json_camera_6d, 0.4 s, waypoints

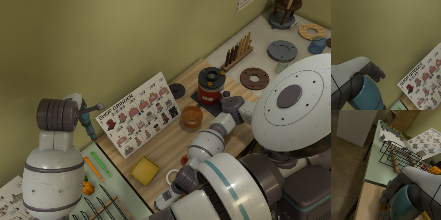R 12 459 1118, 9 53 84, -92 37 -14, 14, tips 21 37 153, 34 72 154, 9 72 154. L -281 36 833, 9 53 84, 45 73 -51, 119, tips 21 14 152, 30 -130 154, 6 -130 154. Base. Camera 1208, -9 -53 -85
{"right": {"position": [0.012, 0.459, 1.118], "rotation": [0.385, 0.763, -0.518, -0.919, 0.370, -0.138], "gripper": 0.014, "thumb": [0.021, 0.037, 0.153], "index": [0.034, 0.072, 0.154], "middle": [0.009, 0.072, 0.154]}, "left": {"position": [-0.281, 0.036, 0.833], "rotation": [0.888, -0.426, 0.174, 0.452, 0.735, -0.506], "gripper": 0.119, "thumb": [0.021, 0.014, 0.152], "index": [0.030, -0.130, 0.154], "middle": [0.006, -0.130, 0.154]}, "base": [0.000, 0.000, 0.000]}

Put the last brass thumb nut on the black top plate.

{"right": {"position": [0.009, 0.422, 1.099], "rotation": [0.385, 0.763, -0.518, -0.919, 0.368, -0.141], "gripper": 0.000, "thumb": [0.023, 0.056, 0.148], "index": [0.032, 0.063, 0.152], "middle": [0.009, 0.065, 0.150]}, "left": {"position": [-0.281, 0.036, 0.833], "rotation": [0.888, -0.426, 0.174, 0.452, 0.735, -0.506], "gripper": 0.119, "thumb": [0.021, 0.014, 0.152], "index": [0.030, -0.130, 0.154], "middle": [0.006, -0.130, 0.154]}, "base": [0.000, 0.000, 0.000]}
